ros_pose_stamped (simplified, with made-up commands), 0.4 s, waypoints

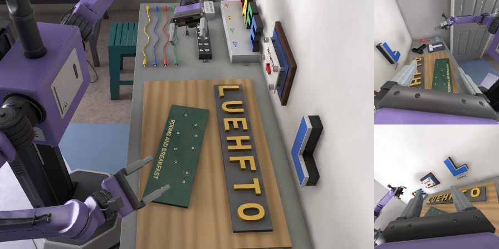R 504 -344 309, 70 72 0, 63 -61 -48, 70. L 496 186 345, 8 -95 -31, -95 2 -31, 94. Camera 658 -856 1063, -10 67 -73, 99 16 1
right_pose: {position: {x: 0.5044, y: -0.3438, z: 0.3086}, orientation: {x: -0.700, y: -0.106, z: -0.563, w: 0.426}}
right_gripper: {position: 0.0700}
left_pose: {position: {x: 0.4960, y: 0.1856, z: 0.3447}, orientation: {x: 0.499, y: -0.638, z: 0.491, w: 0.321}}
left_gripper: {position: 0.0940}

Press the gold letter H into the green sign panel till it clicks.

right_pose: {position: {x: 0.6299, y: -0.2227, z: 0.2888}, orientation: {x: -0.718, y: -0.035, z: -0.553, w: 0.421}}
left_pose: {position: {x: 0.4959, y: 0.1859, z: 0.3447}, orientation: {x: 0.498, y: -0.638, z: 0.491, w: 0.322}}
